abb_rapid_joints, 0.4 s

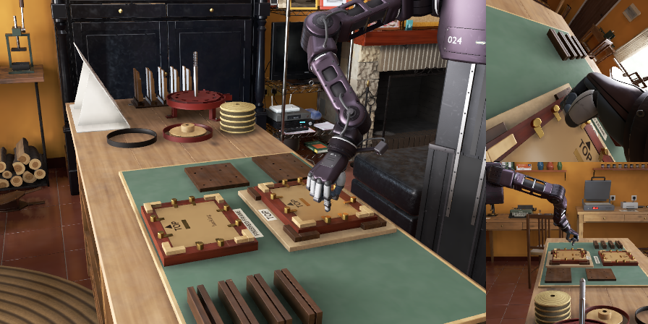R joints 74 26 -120 86 27 -49 99, 544 -84 83, 1 0 -100, 100 1 1, 0, tips 21 40 69, 14 42 105, 5 37 66, -8 34 57, -19 33 55. Torso joints 853. Base. Camera 1423 482 568, -68 -64 -35, -69 72 2
MoveAbsJ [74.2,26.3,-119.5,85.9,27.1,-49.0,98.8], vmax, fine, tool0;
g_MoveTo 0.0;
Set_thumb [20.7,39.8,68.5];
Set_index [14.2,42.4,105.3];
Set_middle [5.1,36.8,66.1];
Set_ring [-8.2,34.0,57.0];
Set_little [-19.3,33.0,54.5];
Set_torso [852.6];
Set_base [0.0,0.0,0.0];

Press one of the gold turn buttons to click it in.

MoveAbsJ [73.2,28.5,-119.4,87.9,20.3,-47.0,99.7], vmax, fine, tool0;
Set_thumb [18.1,37.2,67.2];
Set_index [14.2,40.3,105.0];
Set_middle [5.3,36.4,63.0];
Set_ring [-8.1,33.9,55.7];
Set_little [-18.8,32.4,50.6];
Set_base [0.1,-0.1,0.0];
